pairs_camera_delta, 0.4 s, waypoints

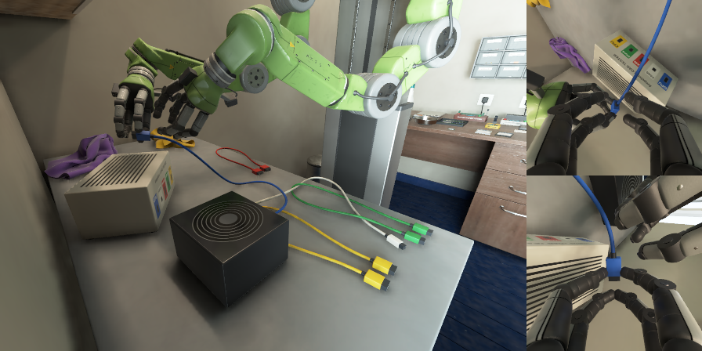R -284 -94 512, 11 86 -49, 27 -50 -82, 15, tips 18 -15 146, 18 16 146, -18 5 145, -18 -5 146. L -205 -112 517, -75 52 40, 38 84 -39, 27, tips 19 21 146, 18 -22 146, -18 -21 147, -18 22 147. Base. Camera 325, -2 -91 -41

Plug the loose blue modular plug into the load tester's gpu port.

R: position x=+0 y=+0 z=+0 grip=-15 thumb thumb_x=+0 thumb_y=+14 thumb_z=-6 index index_x=+0 index_y=-21 index_z=-9 middle middle_x=+0 middle_y=-19 middle_z=-10 ring ring_x=+0 ring_y=+21 ring_z=-11 | L: position x=-19 y=+23 z=+7 rotation rx=-5.2 ry=+6.4 rz=+10.2 grip=+1 thumb thumb_x=+0 thumb_y=+0 thumb_z=+0 index index_x=+0 index_y=-1 index_z=+0 middle middle_x=+0 middle_y=-1 middle_z=+0 ring ring_x=+0 ring_y=+1 ring_z=+0 | base forward=+0 left=+0 turn_left=+0.0
